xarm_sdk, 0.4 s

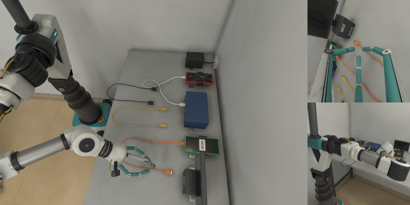R 514 -520 68, 69 -15 -71, -69 16 -70, 27, tips 0 -20 199, 17 10 199, -17 10 199. Base. Camera 553 -658 781, -1 54 -84, 100 -3 -3
arm.set_servo_cartesian([514.4, -520.5, 67.8, -135.4, 0.0, -102.6])
arm.set_gripper_position(133)
arm.move_thumb(0.0, -20.3, 199.2)
arm.move_index(17.2, 10.4, 199.2)
arm.move_middle(-17.0, 10.0, 199.2)
base.move(0.0, 0.0, 0.0)

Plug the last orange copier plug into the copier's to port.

arm.set_servo_cartesian([577.0, -534.4, 40.1, -134.9, 0.0, -103.1])
arm.set_gripper_position(131)
arm.move_thumb(0.0, -21.1, 198.6)
arm.move_index(17.3, 10.4, 199.1)
arm.move_middle(-16.6, 10.3, 199.6)
base.move(0.1, 0.1, 0.0)
